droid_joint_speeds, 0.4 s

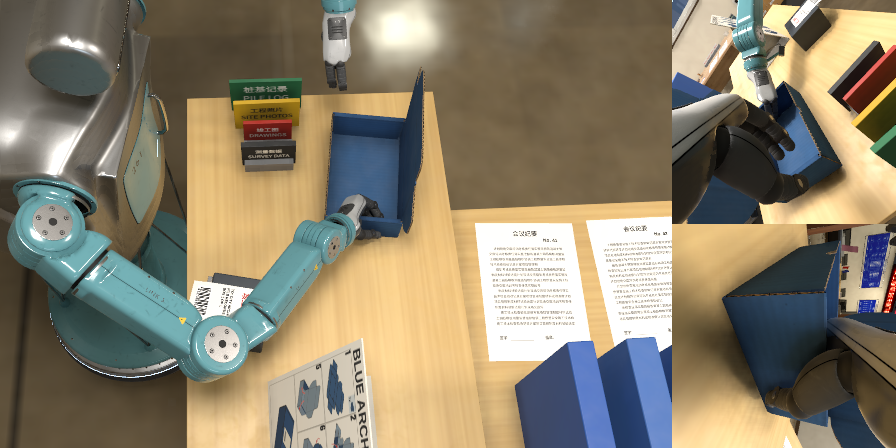R joints 73 27 -90 89 45 -27 -27, 582 -12 24, 64 3 -77, -3 100 2, 3, tips 14 35 124, 20 53 125, 5 54 125. L joints 55 58 -35 108 95 -79 -45, 468 249 164, 11 1 -99, -15 99 -1, 30, tips 15 -24 125, 22 -69 125, 4 -70 126. Torso joints 274. Base. Camera 476 -663 1453, 2 41 -91, 99 10 6

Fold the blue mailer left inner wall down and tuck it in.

[0.00, 0.00, 0.00, 0.01, -0.01, 0.00, 0.01, 1.00, 0.000, 0.000, 0.000, 0.000, 0.000, 0.000, 0.000, 0.000, 0.000, -0.48, 0.55, 0.20, 0.65, 0.27, 0.29, 0.28, 0.69, 0.000, 0.000, 0.000, 0.000, 0.000, 0.000, 0.000, 0.000, 0.000, 0.000, 0.000, 0.000, 0.000]
